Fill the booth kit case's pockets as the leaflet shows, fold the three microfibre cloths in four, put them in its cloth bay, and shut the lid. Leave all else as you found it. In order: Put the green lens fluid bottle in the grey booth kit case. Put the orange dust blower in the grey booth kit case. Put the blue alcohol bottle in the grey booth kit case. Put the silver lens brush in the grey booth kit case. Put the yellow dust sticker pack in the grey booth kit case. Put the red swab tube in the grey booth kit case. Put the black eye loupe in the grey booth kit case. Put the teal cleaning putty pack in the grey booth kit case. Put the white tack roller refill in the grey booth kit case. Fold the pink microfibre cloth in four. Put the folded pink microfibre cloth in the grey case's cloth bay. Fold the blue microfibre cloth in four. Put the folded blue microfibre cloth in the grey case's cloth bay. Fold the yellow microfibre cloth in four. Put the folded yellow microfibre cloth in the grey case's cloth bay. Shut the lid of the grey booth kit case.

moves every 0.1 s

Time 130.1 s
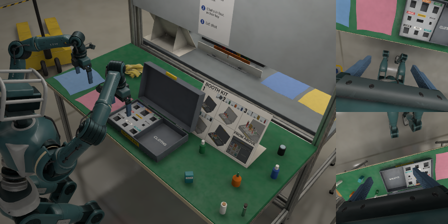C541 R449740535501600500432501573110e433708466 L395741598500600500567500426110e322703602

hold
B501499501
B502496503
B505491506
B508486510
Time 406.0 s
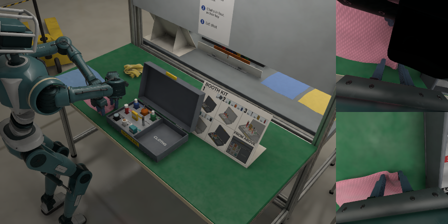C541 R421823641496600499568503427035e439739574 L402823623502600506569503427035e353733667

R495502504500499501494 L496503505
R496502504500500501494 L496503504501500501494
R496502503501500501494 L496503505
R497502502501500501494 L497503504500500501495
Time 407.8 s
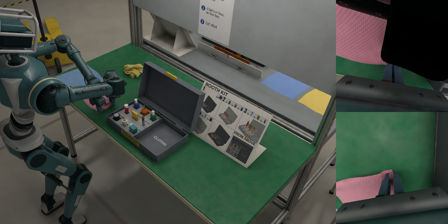C541 R417823644494600500568504427010e438739577 L400823626502600506569504427003e352732669

hold
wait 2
R499501501 L497502503501500500500
R499499501 L496501503
R498496502 L496497503501500499500
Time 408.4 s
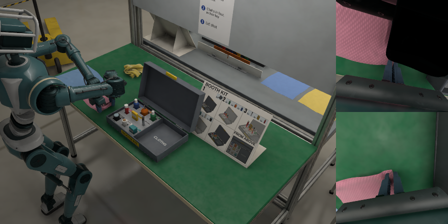C541 R417823644494600500568504427010e438739577 L399823627502600507568504427003e351731670

R498492502499500499500 L497493503502500498500
R498488503499500499497 L497489503503500497500
R498486503 L497487503503500496500
R497486503 L497486504502500496500
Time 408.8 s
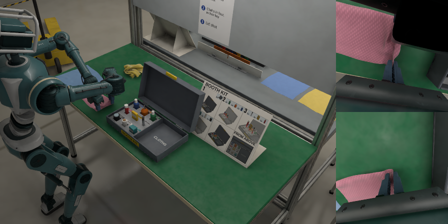C541 R416818645495600499569502427010e437737578 L398819628506599510569503427003e350727671

R497485504499500500500 L497485504501500497500
R496482505 L496483505501500498500
R495481505499500500500 L495481506501500498500
R494480506 L494479506
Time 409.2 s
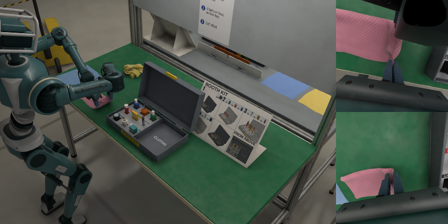C541 R414811647495600498569502427010e437734580 L396812630510599512569502427003e348721674

R494478507 L494478506
R494477507499500499500 L494478506499500500500e490483507
R494478506 L494478506
R495478506e496484506 L494478506
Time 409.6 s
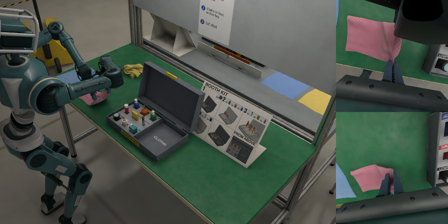C541 R412802650496600497569500427010e436729582 L394802633511599511569501427003e343714677

R495477506e497486504 L495478506
R496477505e497488504 L496477505
R496477504 L496477503499500500500
R497477503 L497477503
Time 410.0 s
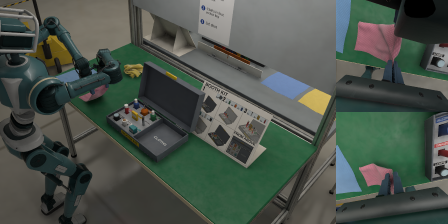C541 R410792652496600497569500427010e434723584 L392793635511599511569501427003e339708680

R497476503 L497477503
R498477502 L498476503
R498477502 L498476502
R498477503 L498476502
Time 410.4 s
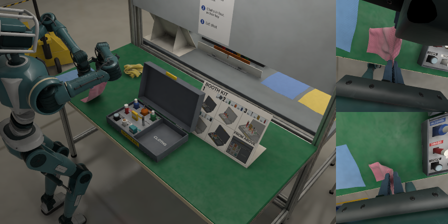C541 R409782653496600497568500427010e434719584 L391783636511599511569500427003e335703681

R498476503 L497477503
R498476502 L498477502
R498476502 L499477501
R499477500 L500476501
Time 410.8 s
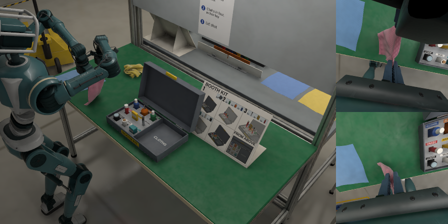C541 R408772654496600497568500427010e432714584 L390773637511599511569500427003e331699682

R500477500 L500477500
R501477499 L500476499e494487496
R501477499 L501477498
R502476498 L501476498
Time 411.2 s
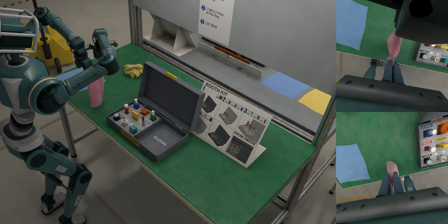C541 R408762654496600497568500427010e431710584 L390763636511599511569500427003e329694680

R502476499 L502477499
R502477499 L502477499
R501477498499499500500 L501477498
R501477498 L501477498
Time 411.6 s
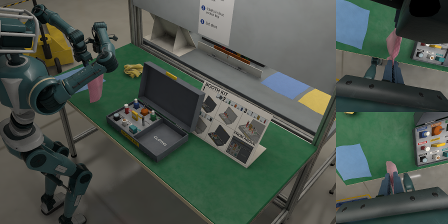C541 R409752653496600496569500427010e430706583 L391753636511599511569500427003e328691679

R501478499 L501477498
R502479499 L501479499
R501482499 L501482499
R501487499 L501488499
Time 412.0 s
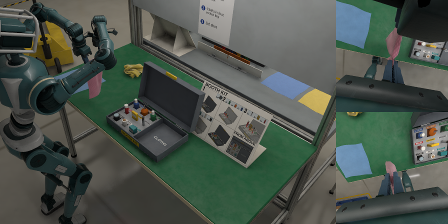C541 R409744652496600496569500427010e429702583 L391744635511599511569500427003e327688677

R500492500 L501492499
hold
hold
hold
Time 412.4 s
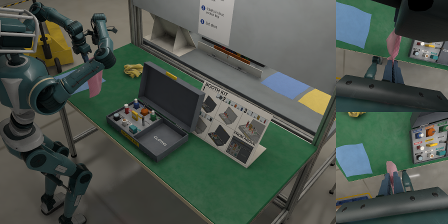C541 R409741652496600496569500427010e428701583 L391742635511599511569500427003e327688677

hold
hold
hold
hold
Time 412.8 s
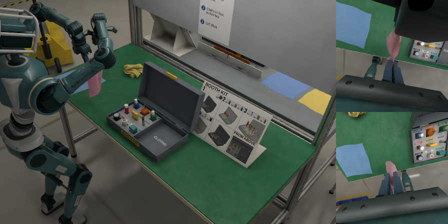C541 R409742652496600496569500427010e428701583 L391742635511599511569501427003e327688677

hold
hold
hold
hold
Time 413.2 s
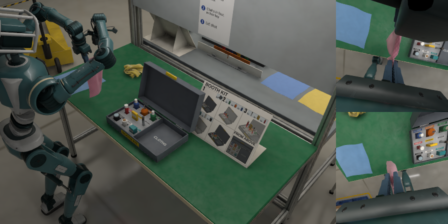C541 R409742652496600496569500427010e428701583 L391742635511599511569501427003e327688677

hold
hold
hold
hold
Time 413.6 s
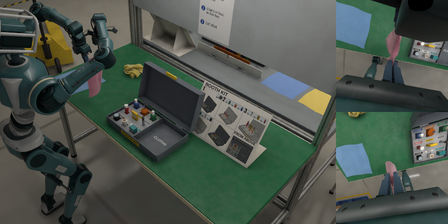C541 R409742652496600496569500427010e428701583 L391742635511599511569501427003e327688677

hold
hold
hold
hold
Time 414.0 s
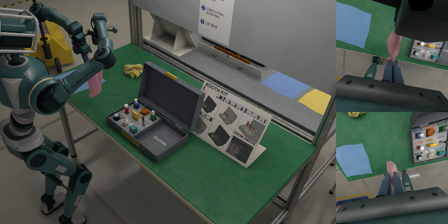C541 R409742652496600496569500427010e428701583 L391742635511599511569501427003e327688677

R500494500 L500494500
R500488500 L500488500e496493497
R500484500 L499484500
R500485499 L499485500
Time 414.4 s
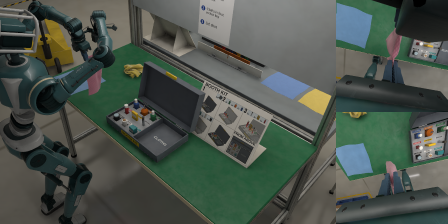C541 R409737652496600496569500427010e427700583 L391738635511599511569501427003e326685676

R500491500 L500491500
hold
hold
hold
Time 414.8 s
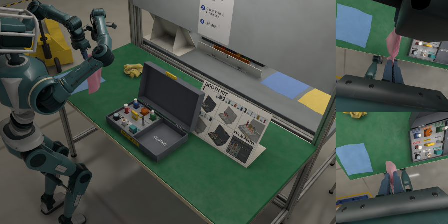C541 R409735652496600496569500427010e426699583 L391736635511599511569501427003e325685675

hold
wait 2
B500499500
B500497500
B500494501
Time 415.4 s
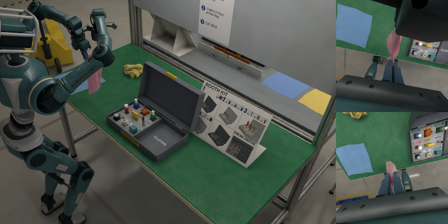C541 R409735652496600496569500427010e427699583 L391736635511599511569500427003e326685675

B500491501
B500488501
B500485501
B500483501
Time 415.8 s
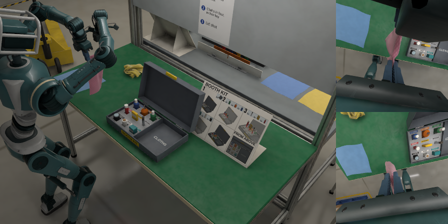C541 R412735650496600496569500428010e430699580 L394736632511599511569500428003e329685672

B500480502
B500478502
B500475502
B500473502
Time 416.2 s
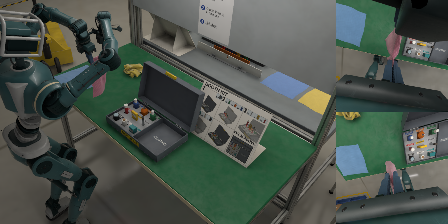C541 R419735643496600496569500428010e436699574 L401736626511599511569500428003e335685665

B500471503
B500469503
B500468503
B499466503
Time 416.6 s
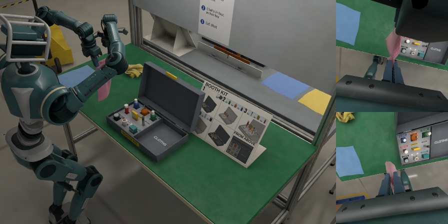C541 R427735635496600496570500429010e445699566 L409736617511599511570501429003e343685656

B499464503
B500462503
B500462503
R501500500 B500461503
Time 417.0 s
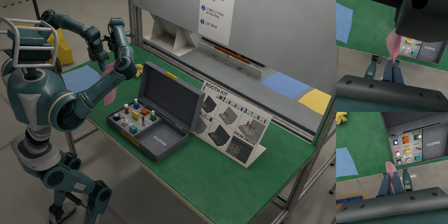C541 R437735625496600496571500429010e456699556 L420736607510599511571501429003e353685646

B500460503
B500459504
B500458504
B500458504
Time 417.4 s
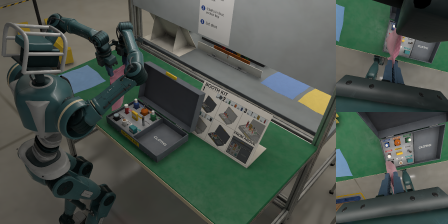C541 R449735614496600496571500430010e469699545 L431736596510599511571501430003e364685634

B500458503
B500459503
B500459503
B500460504
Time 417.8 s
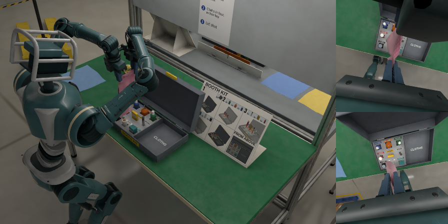C541 R460735604496600496572500431010e481699534 L442736586510599511572501431003e376685622

B500460504
B500461504
B500462503
B500464503
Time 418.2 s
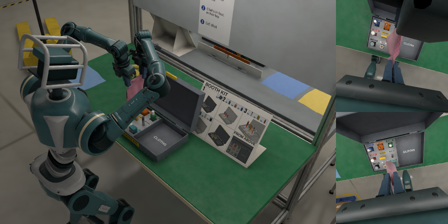C541 R472735592496600496573500431010e493699524 L455736574510599512573501431003e387685611

B500465503
B499467503
B499468503
B500470502
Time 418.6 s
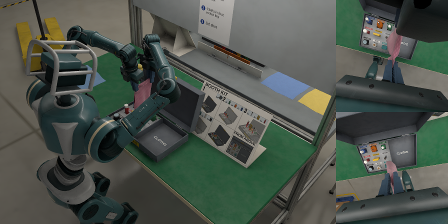C541 R482735583496600496573500432010e503699516 L465736565510599512573501432003e396685601

B500472502
B500475502
B500477502
B500480502
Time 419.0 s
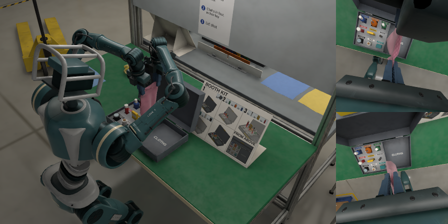C541 R490735577496600496574500432010e512699509 L473736558510599512574501432003e404685594

B500482502
B500485501
B500487501
B500490501
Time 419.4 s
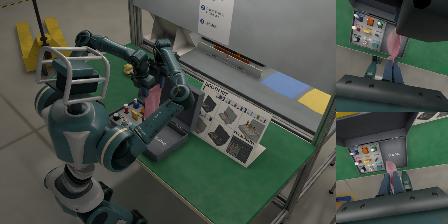C541 R494735573496600496574500433010e516699505 L477736555510599512574501433003e409685590

B500493501
B500496500
hold
hold
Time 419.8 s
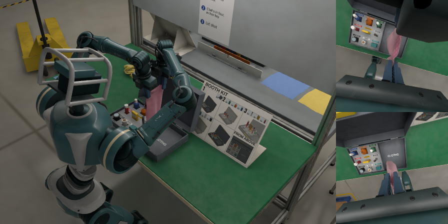C541 R496735572496600496574500433010e518699504 L479736553510599512574501433003e410685588

hold
hold
hold
hold
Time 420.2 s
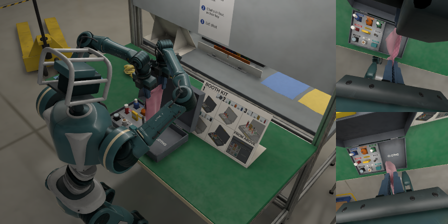C541 R496735572496600496574500433010e518699504 L479736553510599512574501433003e410685588

hold
R501501499 L501500499
R503501497 L503501497
R506502493500501500500 L506503494500501500500
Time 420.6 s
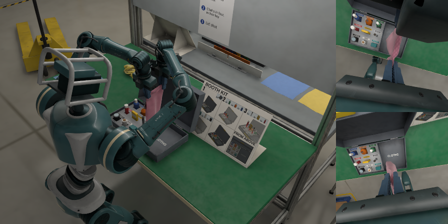C541 R496736571496600496574500433010e518699503 L479736553510599512574501433003e411685588

R509503490500502500500 L508504492
R511505489500502500500 L510504489500502500500
R512505488500502500500 L511504488500502499500
R512505487500502500500 L511505488500502499500
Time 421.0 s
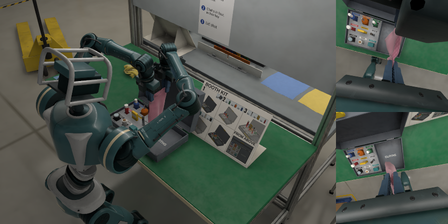C541 R500737567496600496572500431010e522700499 L483738549510599512572501431003e415686585

R512505486500502500500 L511505488500502500500
R512506487 L511506488500502500500
R511507488500501500500 L510507489
R509509490500501500500 L508509491500501499500
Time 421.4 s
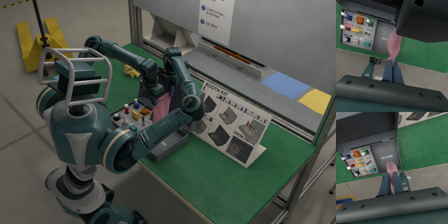C541 R505740561496600496571500429010e526702493 L488740544511599511571500429003e420687582

R507511492 L507511493
R506513494 L506513494
R504514496 L505514495
R504514496 L503514496
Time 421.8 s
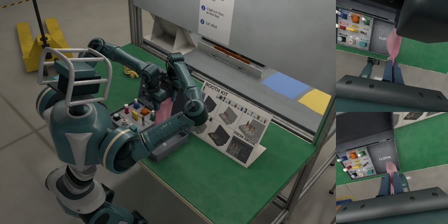C541 R508745559496600497570500429010e529704489 L490746541511599511570500429003e424689580

R503514496 L503514497
R502513497 L502514498
R502514498 L502514498e503503499
R501514499 L501514499e503502499
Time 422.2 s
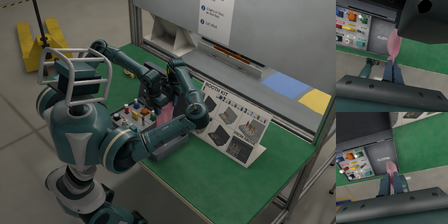C541 R509751557496600496570500429010e531707488 L491752540511599511570500429003e425691580

R500514500 L500514499
R500514500 L500514500
R500514500 L500514500
R500513500500501500500 L500513500
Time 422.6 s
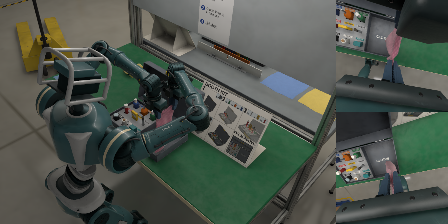C541 R509756557496600496571500429010e532710488 L491757540512599511570500429003e427693581

R500511500 L500511500
R500508500 L500507500
R501505500 L500504500
L500502500
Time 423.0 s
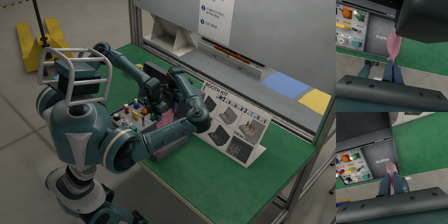C541 R509760557496600496570500429010e532711487 L491761540512599511570500429003e427694581

R500500500
hold
hold
hold
R500501500 L500501500
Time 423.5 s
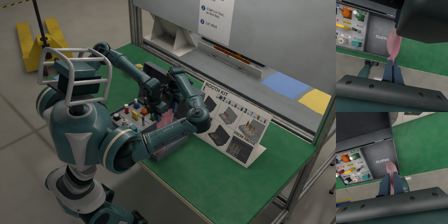C541 R509760557496600496570500429010e532711487 L491761540512599511570500429003e427694581

R500503500 L500503500
R500506500 L500506500
R500508501 L500508501
R498510502 L499510502
